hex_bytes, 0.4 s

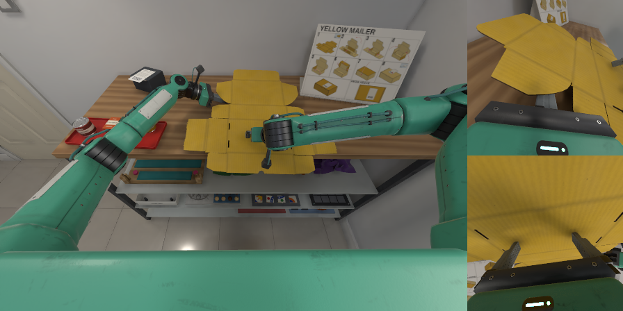R 112 458 454, -1 72 70, -100 -1 -2, 110. L -37 449 664, 88 43 20, 22 1 -98, 0. Base. Head 0 52. Camera 1355, 0 79 61, 100 0 0

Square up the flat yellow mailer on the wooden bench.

8B67FF8BD7F57D9809000800800800800800800FFC800800800800800
